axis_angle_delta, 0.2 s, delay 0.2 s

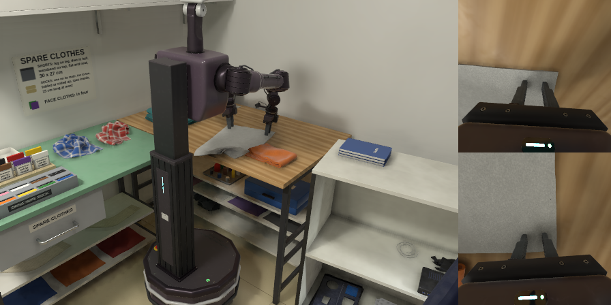R 589 -45 816, -1 11 -99, 96 29 2, 30. L 522 177 816, 5 -9 -99, 96 29 2, 30. Base. Camera -1129 -1162 1661, 70 57 -43, 64 -77 2

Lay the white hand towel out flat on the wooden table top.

right position: 1.6 -1.4 -0.2; rotation: -0.02 -0.11 -0.99 6.1; gripper: 3.0
left position: 3.9 -0.5 -0.2; rotation: -0.04 -0.17 -0.98 6.2; gripper: 3.0
base: 0.0 0.0 0.0
